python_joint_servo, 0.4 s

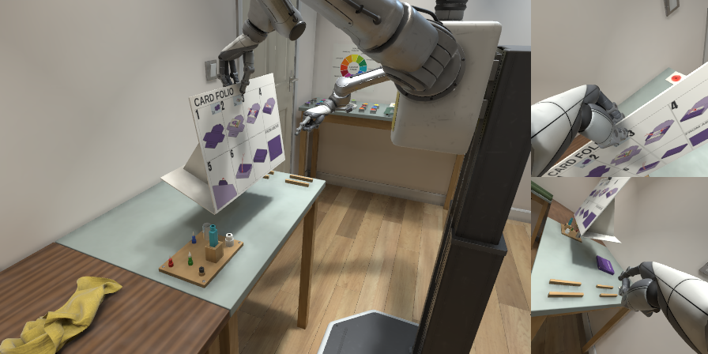R joints 2 84 -25 114 121 -24 -56, 504 -399 950, 22 26 -94, 60 72 34, 0, tips 27 86 102, 31 118 131, 5 43 70, -11 41 63. L joints 113 66 -99 139 69 -69 100, 545 115 1228, -4 0 -100, -100 3 4, 0, tips 17 -42 134, 25 -56 136, 7 -56 135, -11 -60 130. Torso joints 825. Base. Camera 61 962 1398, 39 -82 -41, -90 -43 1
right.servo_j([0.037, 1.461, -0.428, 1.996, 2.118, -0.427, -0.983])
right.gripper.move(0.000)
right.move_thumb(0.027, 0.086, 0.102)
right.move_index(0.031, 0.118, 0.131)
right.move_middle(0.005, 0.043, 0.070)
right.move_ring(-0.011, 0.041, 0.063)
left.servo_j([1.978, 1.153, -1.736, 2.422, 1.205, -1.203, 1.752])
left.gripper.move(0.000)
left.move_thumb(0.017, -0.042, 0.134)
left.move_index(0.025, -0.056, 0.136)
left.move_middle(0.007, -0.056, 0.135)
left.move_ring(-0.011, -0.060, 0.130)
torso.move(0.825)
base.move(0.000, 0.000, 0.000)

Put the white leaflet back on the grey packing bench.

right.servo_j([0.038, 1.462, -0.430, 1.999, 2.116, -0.424, -0.980])
right.move_thumb(0.028, 0.085, 0.103)
right.move_middle(0.005, 0.043, 0.069)
left.servo_j([2.000, 0.894, -1.703, 2.385, 1.205, -1.268, 1.971])
left.move_thumb(0.017, -0.060, 0.127)
left.move_index(0.023, -0.045, 0.131)
left.move_middle(0.006, -0.050, 0.132)
left.move_ring(-0.011, -0.060, 0.131)
